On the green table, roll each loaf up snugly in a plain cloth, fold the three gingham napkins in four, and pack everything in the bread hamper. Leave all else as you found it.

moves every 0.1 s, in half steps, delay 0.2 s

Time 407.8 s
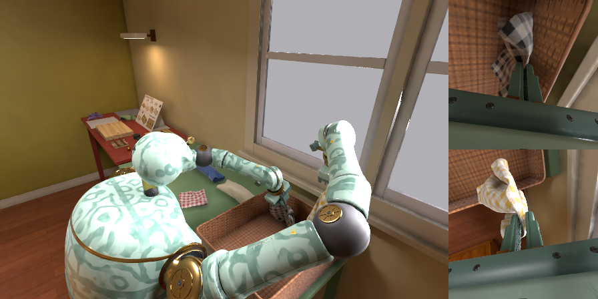C525 R584612406525595519575469558009e547577330 L564673465541586531568449552003e475614475

L472526480505500494500
L474526478505500494500
L475528480504500496500
L474528481503500497500
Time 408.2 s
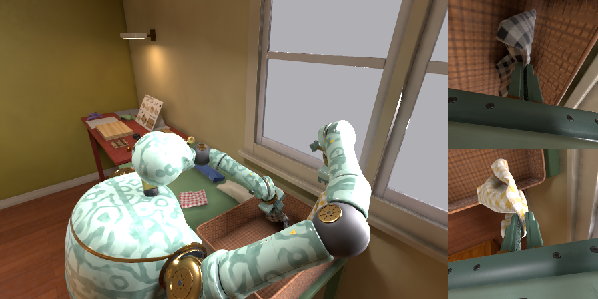C525 R584612406525595519575469558009e547577330 L558679460544583534566444550003e473614478

L474528481504500496500
L474528481504500496500
L475528480503500497500
L475528480503500497500
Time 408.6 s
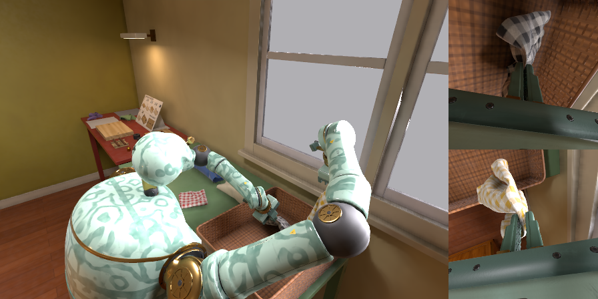C525 R584612406525595519575469558009e547577330 L552685456547580536564441548003e473616478

L474530481504500496500
L474528481503500494500
L475526480501500496500
L479520484503500497500
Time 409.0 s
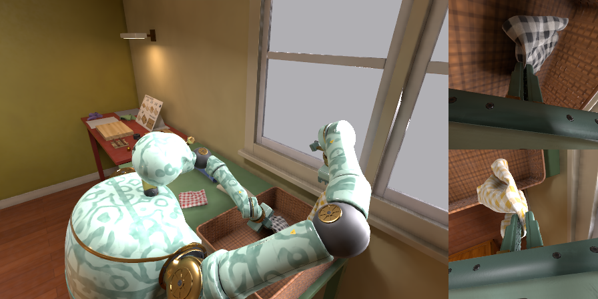C525 R584612406525595519575469558009e547577330 L547692452549578538563438547003e473618478

L485514489
L493506493
hold
hold
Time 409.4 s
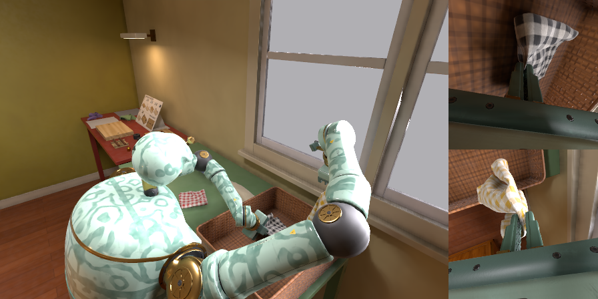C525 R584612406525595519575469558009e547577330 L543696449551576539561435546003e473621478

hold
hold
hold
hold
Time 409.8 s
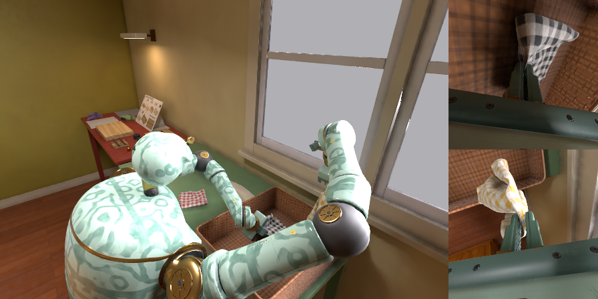C525 R584612406525595519575469558009e547577330 L542697448551577539561436546003e473621477

L500500497
L500504494
L501506490
L502506489
L501504490
L501502493
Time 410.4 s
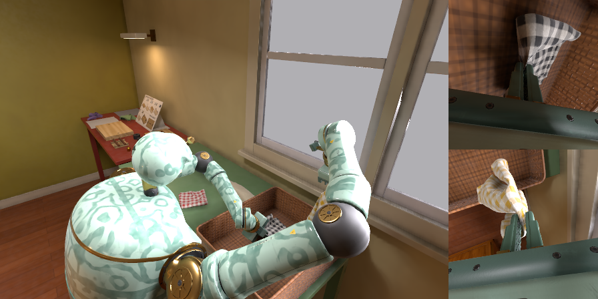C525 R584612406525595519575469558009e547577330 L542698447551577539561436546003e474622476

hold
L500500497
hold
hold
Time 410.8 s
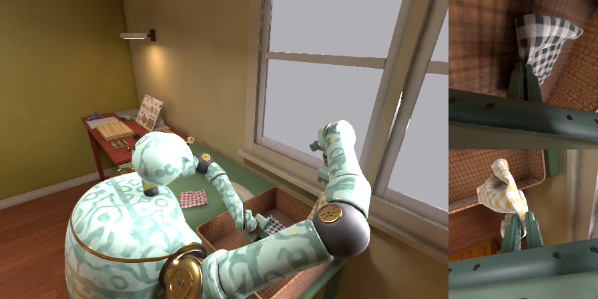C525 R584612406525595519575469558009e547577330 L543698446551577539561436546003e475623475

hold
L504494504499500499510
L510488509499500499537
L512482511
L507482507499500501500
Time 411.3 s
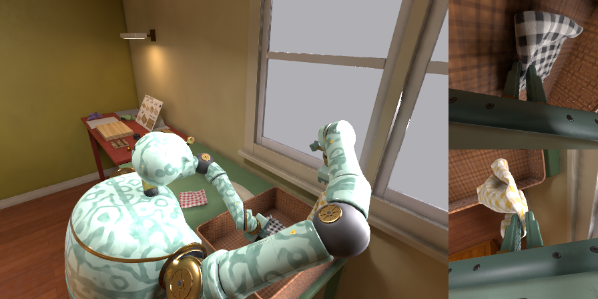C525 R584612406525595519575469558009e547577330 L544698446552577539561436546026e475623475

L494488495
L479494484497500503500
L472496480497500503500e501486499
L472496480497500503500
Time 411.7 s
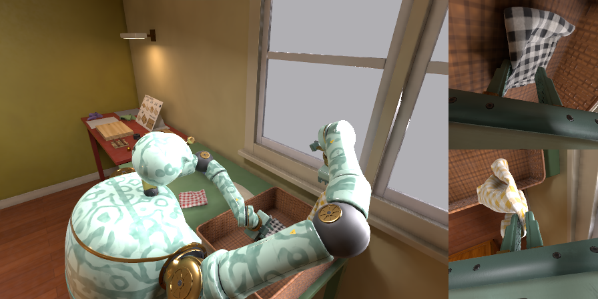C525 R584612406525595519575469558009e547577330 L544695446551577538562437547040e474621476

L475492480495500506500
L477488481493500510500
L481480485492500512500
L485472489492500512500
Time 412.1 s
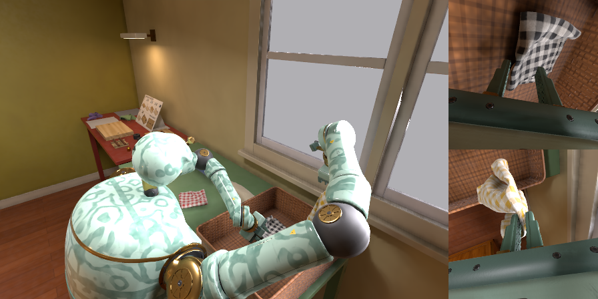C525 R584612406525595519575469558009e547577330 L538694442548581535564441549040e474618476

L490468493492500512500
L494468495492500509500
L496468496493500507500
L497466497495500509500
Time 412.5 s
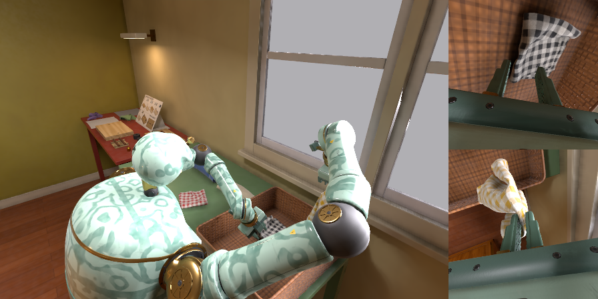C525 R584612406525595519575469558009e547577330 L535688440541586530569449552040e473614477

L499466499496500507500
L499468499495500506500
L497474500496500504500
L497484500497500503500
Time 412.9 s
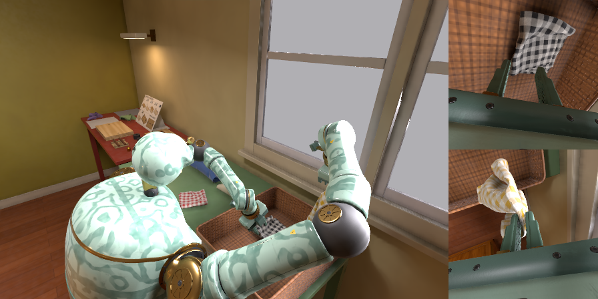C525 R584612406525595519575469558009e547577330 L535681439536589527571455554040e472609478

L500492500
L500496500
hold
hold
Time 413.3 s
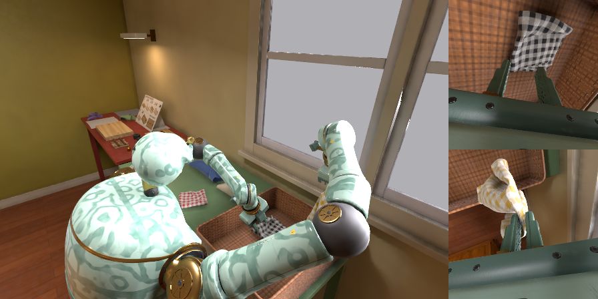C525 R584612406525595519575469558009e547577330 L535678439534591525572458555040e471607479

L502498504502508504503
L505500510505516507506
L509500514505524510500
L511500518505530513504
L511502518505532513500
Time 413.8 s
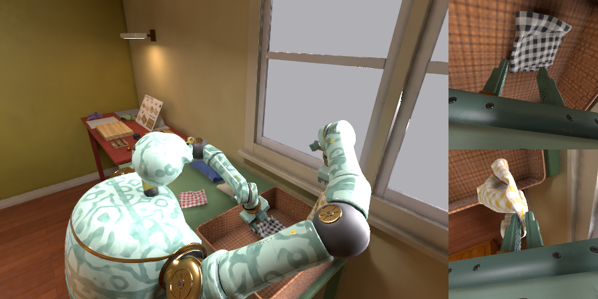C525 R584612406525595519575469558009e547577330 L535678440533591524576459549046e471608479

L511504518506532511504
L511504518506532511500
L509504517505532513504
L509502517505532513500
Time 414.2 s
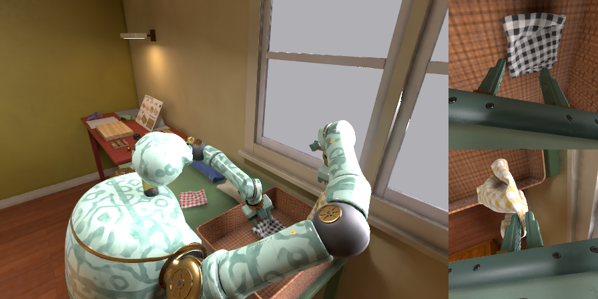C525 R584612406525595519575469558009e547577330 L538678444530593520589465528054e470611482

L509504517506532511504
L509506517508532512500
L511504515506532514504
L511504515505532513500
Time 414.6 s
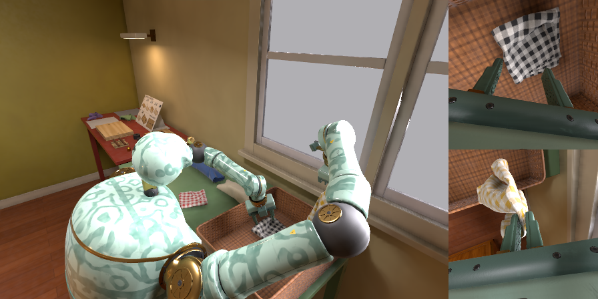C525 R584612406525595519575469558009e547577330 L540679448526595517596473504062e469614482

L511506515506532511500
L509506514505532510500
L509506514503534508504
L509508514502534507500
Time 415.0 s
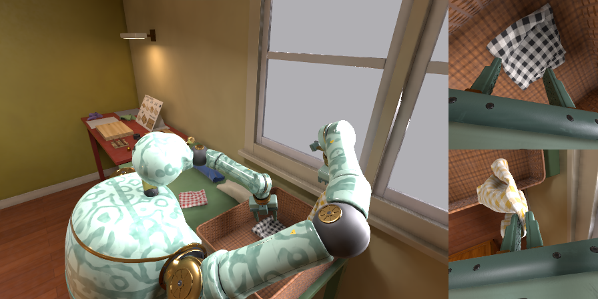C525 R584612406525595519575469558009e547577330 L543681452521596516596482480066e470617481

L509510514502534507500
L509510514500534508500
L509510514502534510504
L509512514502534507500
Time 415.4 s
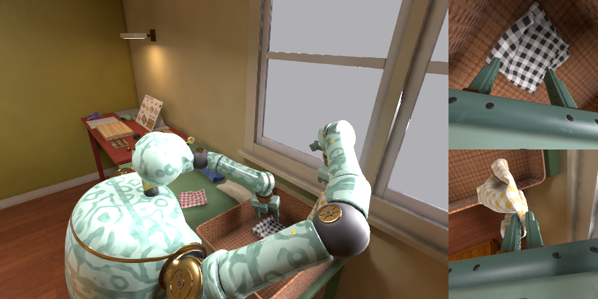C525 R584612406525595519575469558009e547577330 L545683455519597512589488456070e471621481

L509514514502534507500
L508514512502532507500
L507514510502532507503
L506512508502526507500
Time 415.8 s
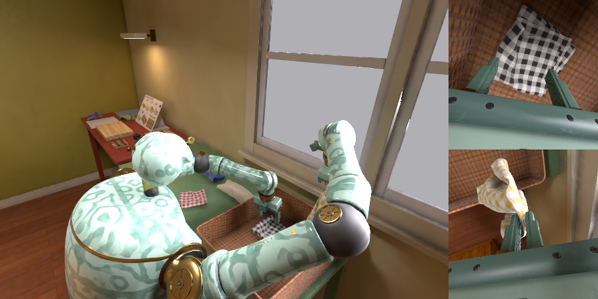C525 R584612406525595519575469558009e547577330 L548686458515598509575494434074e472625480

L505508507502518504500
hold
hold
L499498499500500500500
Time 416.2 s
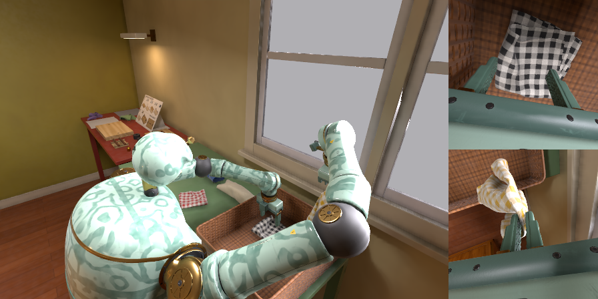C525 R584612406525595519575469558009e547577330 L549688460512599507561498421077e473628477

hold
hold
L506506497
L510516495
L508526494
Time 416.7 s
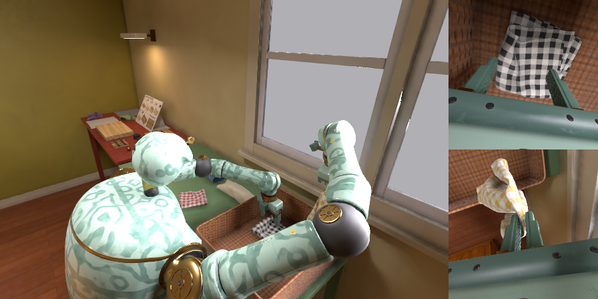C525 R584612406525595519575469558009e547577330 L549688460512599507560498420077e473628477

L506532497
L501534499
L499534499
L500526500
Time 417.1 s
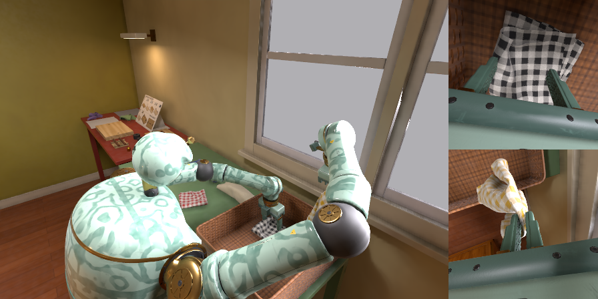C525 R584612406525595519575469558009e547577330 L551695459512599507560498420077e475631474

L500518500
L499510499
hold
hold
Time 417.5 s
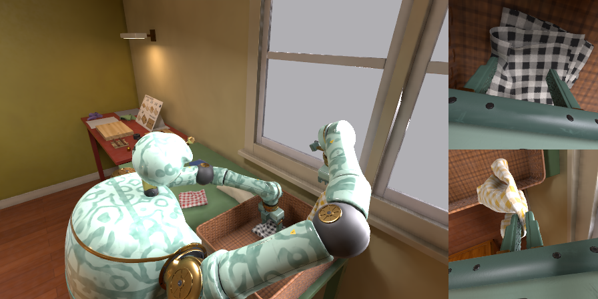C525 R584612406525595519575469558009e547577330 L551700459512599507560498420077e475635473

hold
L500500500
L500508500
L500510500
hold
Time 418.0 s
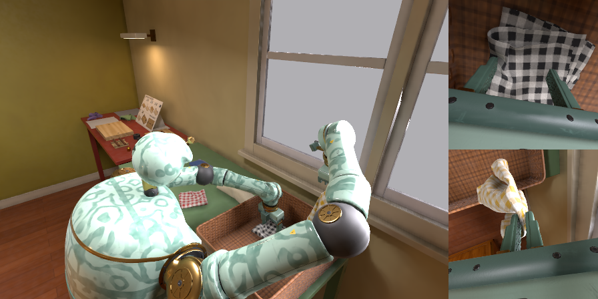C525 R584612406525595519575469558009e547577330 L551701459512599507560498420077e475635473

hold
L499500499
hold
L499502499
hold
L500502500
hold
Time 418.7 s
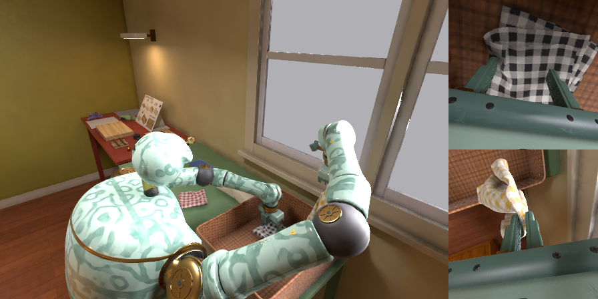C525 R584612406525595519575469558009e547577330 L551702459512599507560498420077e475636472

hold
L499502499500502500504
hold
L501502499500500500506
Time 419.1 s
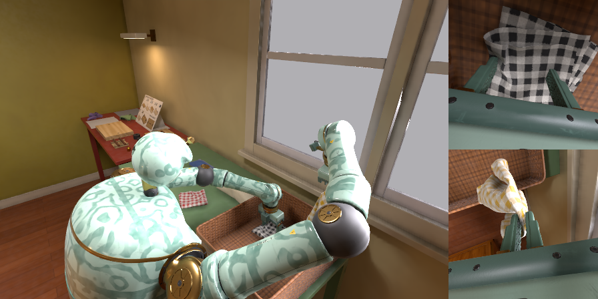C525 R584612406525595519575469558009e547577330 L552702459512599507560499420077e475636472

L503502497
L503502497500500500503
L503502497
L503502497500500500504
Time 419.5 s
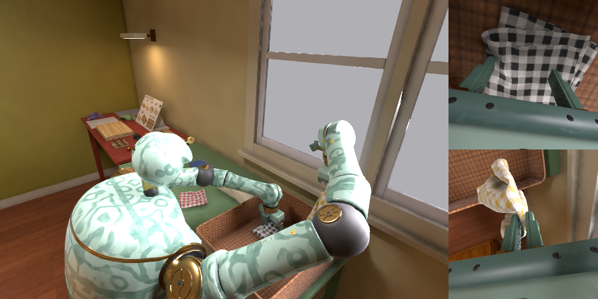C525 R584612406525595519575469558009e547577330 L552702459512599507560499420087e475636471

L504502496
L501502496500500500504
L501502496
L503502497500500500504
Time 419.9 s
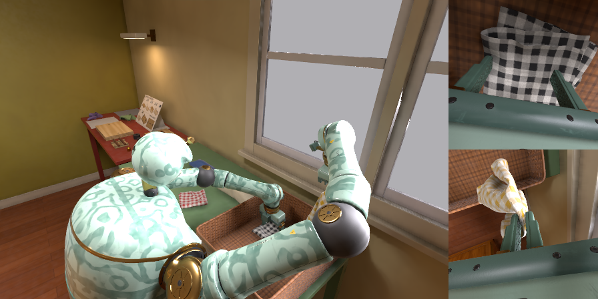C525 R584612406525595519575469558009e547577330 L553702458512599507560499420095e476636470

L504502496
L503502494
hold
hold
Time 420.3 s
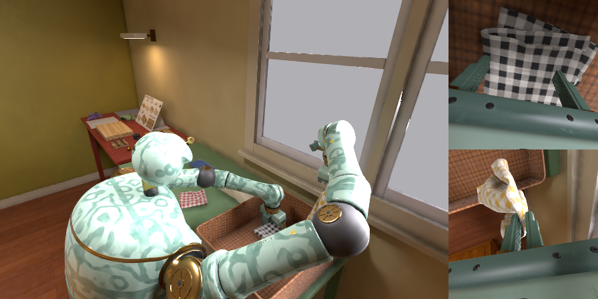C525 R584612406525595519575469558009e547577330 L553702458512599507560499420099e477636469

hold
R494488500500502500500 L500480500
R489476500500502503500 L499454499500498497490
R480466504 L496428499498490496493
R478464507 L492414500496484496491
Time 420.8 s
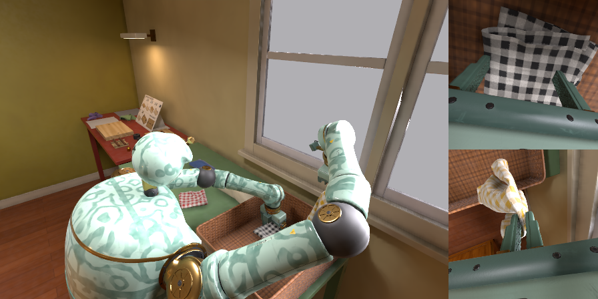C525 R584611406525595519576469557009e546577330 L554701457512599507560499420099e477635469

R478466507 L486410498493480496500
R476470508 L479412497491476498489
R474470511 L474414498490474496500e479444535
R474472511 L472420498487472496494
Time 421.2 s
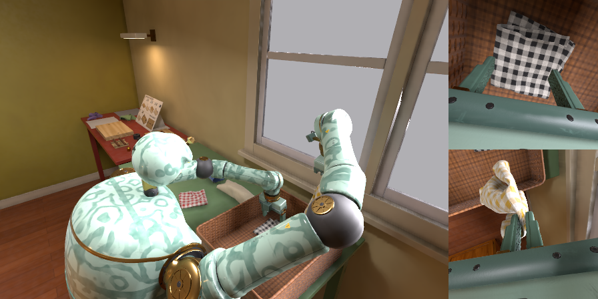C525 R580604407524595518576470557009e544573332 L552684457514599506568494427085e474627476

R474478511 L472432501481472497500
R475480510 L472440504479472497495
R476484511 L469448507477472498500
R476484511 L469452510476472497495
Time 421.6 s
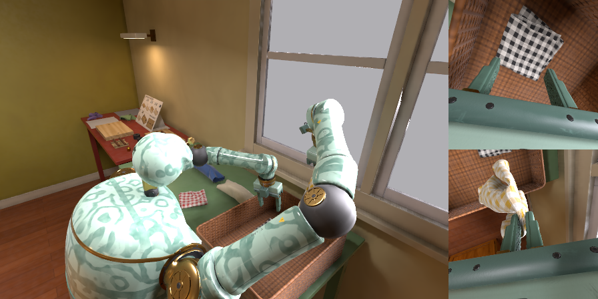C525 R574599410524595518576470557009e541570334 L546667457517599499581486443070e469616483

R476484511 L469454510476472497500
R474486511 L468456511476474497494
R475488510 L468460511476474497500
R476488511 L467464513476472497495
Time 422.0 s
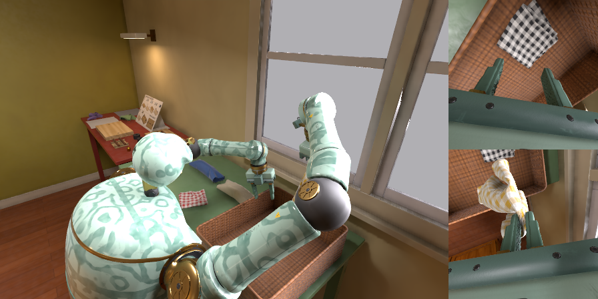C525 R569595412524595518576470557009e539568336 L540656459521597486590475465060e460612491

R478490512 L468470514477472498500
R476492511 L468474514477474498495
R476494511 L471480511474474498500
R476494511 L471484511474476498500
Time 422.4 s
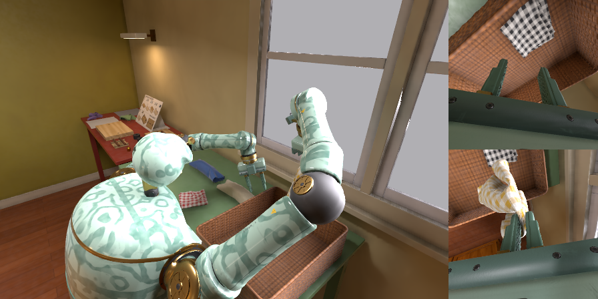C525 R564593415524595518576470557009e538566338 L533648462527593474594469489049e450611499

R477494514 L471486511472480498500
R477496514 L471488511467482500497
R478496512 L472490510466484501500
R478496512 L473490508469484501500
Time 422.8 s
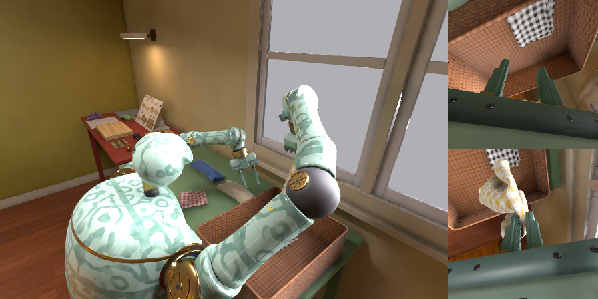C525 R559592417524595518576470557009e536564340 L526644465535586462594468513044e439613504

R478496512501500499500 L473490508469484501500
R477496514 L472490510466484501496
R477498514 L472492510466486501500e452518511
R478498512 L474492511467486500500
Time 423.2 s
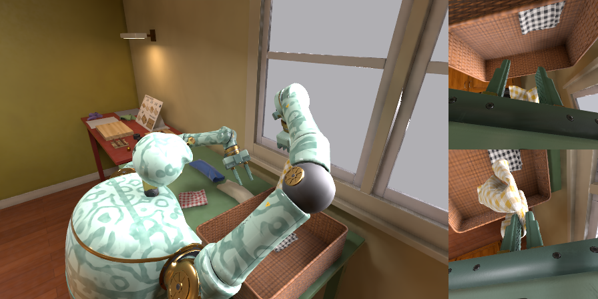C525 R555591420524595519576470557009e535563342 L521642467540575447591474532041e429618508

R478498512 L475494510467484500500
R478496512 L475494510467484500497
R478498515 L475496510467484500500
R478498515 L475498510469484501500
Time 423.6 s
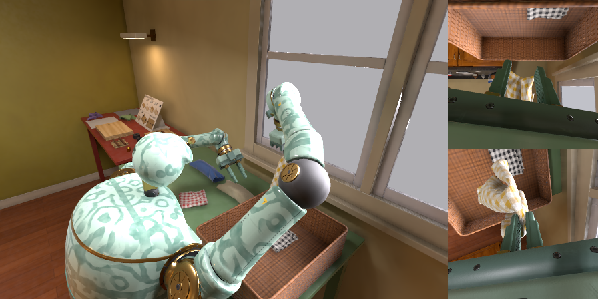C525 R550591423524595519576469557009e533563345 L515641469546560435587485548037e418622510

R484500512 L480498506475488501500
R489498506 L487498505483492501500
hold
L499500499497500500500
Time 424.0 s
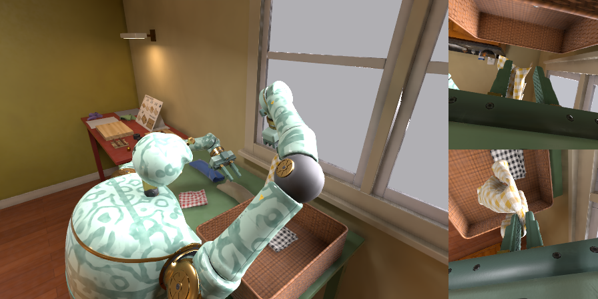C525 R546591427524595519576469557009e532562348 L510640472554545429581498559034e409627510

hold
hold
hold
hold
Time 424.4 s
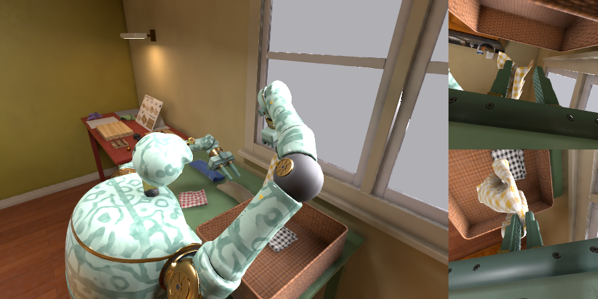C525 R545591427524595519576469557009e532562348 L510640472555543428580500560034e407628510

hold
hold
hold
hold
